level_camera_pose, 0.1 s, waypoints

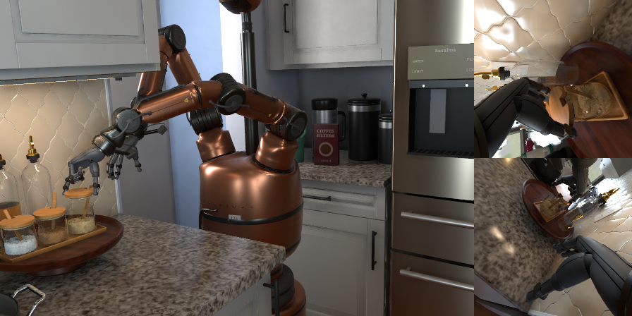R -352 314 1407, 0 100 0, -57 0 -82, 81, tips 13 -10 103, 18 89 104, 3 90 105, -11 90 102. L -414 299 1151, -8 86 -50, 99 1 -15, 49, tips 13 3 105, 13 -79 105, 5 -38 53, -8 -36 47. Camera 1382, -1 20 98, 100 5 0
R412578602500600500443500418081t500500500i500500500m500500500r500500500 L397575538492586450599501485049t500500500i500500500m500500500r500500500

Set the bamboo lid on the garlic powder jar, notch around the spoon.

L396575538492586450599500486033t500479501i501521500r500501501
